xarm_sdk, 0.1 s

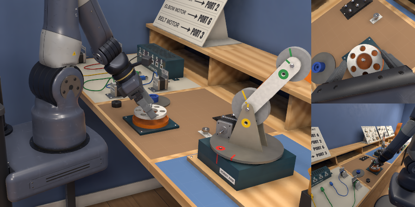R 346 -45 53, 49 -34 -81, -57 -82 0, 99. Camera -447 -1011 573, 60 71 -38, 77 -63 3
arm.set_servo_cartesian([345.9, -44.5, 53.1, 179.9, -36.3, -34.3])
arm.set_gripper_position(762)

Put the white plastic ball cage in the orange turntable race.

arm.set_servo_cartesian([345.7, -45.0, 51.5, 179.9, -36.3, -34.4])
arm.set_gripper_position(695)
